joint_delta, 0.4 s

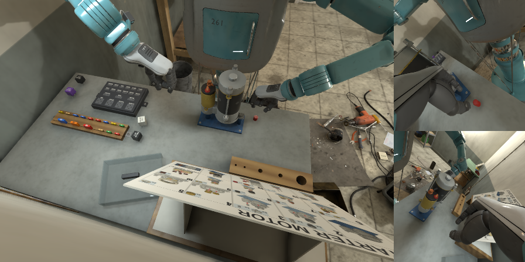R joints 110 44 -95 95 121 -62 -38, 494 -124 263, 0 0 -100, 11 99 0, 10, tips 15 29 124, 16 64 125, 6 44 74. L joints 84 64 -98 120 107 -49 -57, 350 174 83, 0 -4 -100, 18 98 -4, 18, tips 15 -24 124, 15 -70 125, 7 -43 74. Torso joints 293. Base. Camera 847 83 668, -49 -16 -85, -26 97 -4

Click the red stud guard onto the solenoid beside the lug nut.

R500500500499500500500501t500500500i500500500m500500500 L472487496474501510465499t500500500i500500500m500500500
